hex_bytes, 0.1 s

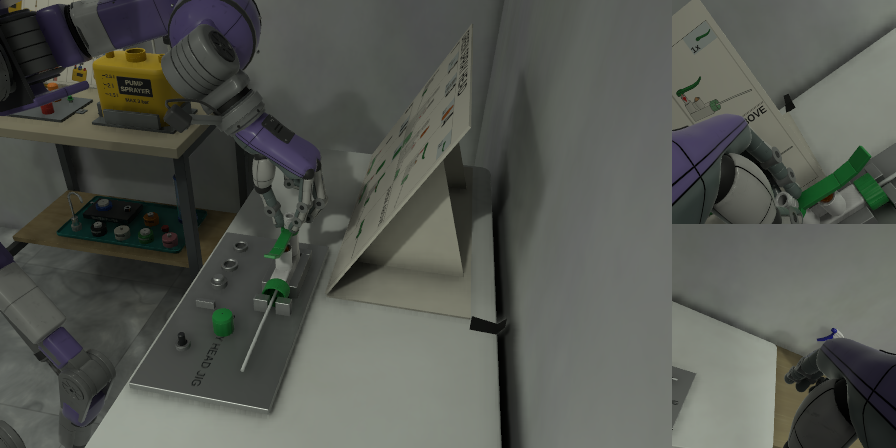R -293 181 355, 0 100 0, 86 0 -51, 96, tips 15 -12 123, 21 106 124, 4 106 125, -13 107 122. L -49 413 624, 3 100 -2, -98 3 21, 7, tips 15 -33 124, 24 -54 125, 6 -56 123, -10 -41 60. Camera 508, 1 56 83, 100 -3 0

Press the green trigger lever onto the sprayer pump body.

8008008008008008000008008008008008008008008008008008008008018057FF800800800FFF800800800800800800800800800800800800
